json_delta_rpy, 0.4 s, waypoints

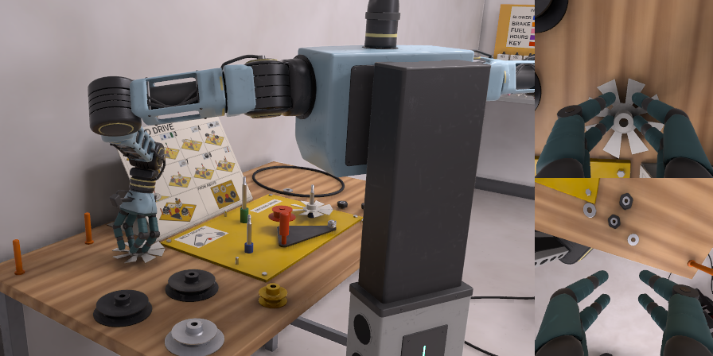R 365 -390 166, 0 0 -100, 76 -65 0, 39, tips 19 -28 131, 19 28 131, -19 28 131, -19 -28 131. L 375 435 41, -14 22 -97, 84 55 1, 20, tips 19 18 131, 19 -18 131, -19 -21 132, -19 21 132. Base. Camera -880 662 608, 87 -40 -30, -41 -91 2

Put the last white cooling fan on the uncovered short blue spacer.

{"right": {"position": {"x": -0.4, "y": -0.4, "z": 0.0}, "index": {"index_x": 0.0, "index_y": 0.1, "index_z": 0.0}, "middle": {"middle_x": 0.0, "middle_y": 0.1, "middle_z": -0.1}, "ring": {"ring_x": 0.0, "ring_y": -0.8, "ring_z": -0.3}}, "left": {"position": {"x": -27.2, "y": -87.3, "z": 53.6}, "rotation": {"roll": -0.2, "pitch": 0.5, "yaw": 3.0}, "thumb": {"thumb_x": 0.0, "thumb_y": 0.7, "thumb_z": 0.4}, "index": {"index_x": 0.0, "index_y": -0.1, "index_z": 0.1}, "middle": {"middle_x": 0.0, "middle_y": 11.5, "middle_z": -3.5}, "ring": {"ring_x": 0.0, "ring_y": -10.5, "ring_z": -3.5}}, "base": {"forward": -0.1, "left": -0.1, "turn_left": 0.0}}
